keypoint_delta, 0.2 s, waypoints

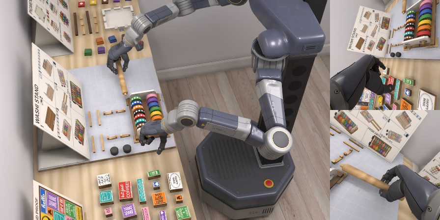R -222 1401 1404, 1 99 -10, -98 -1 -19, 18, tips 15 29 124, 24 62 125, 7 62 125, -10 42 56, -22 42 51. L -72 1314 933, -19 94 -29, 84 0 -55, 34, tips 15 -13 124, 15 -80 126, 6 -44 74, -10 -40 66, -21 -39 60. Base. Camera 1476, -1 77 64, 100 2 0

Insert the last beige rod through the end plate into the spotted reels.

R531515526487500502514501507t502517495i498490497m499492497r500501499l501499501 L500500501504499496496500501t500500500i500499500m500500499r500500499l500500500 B500500500
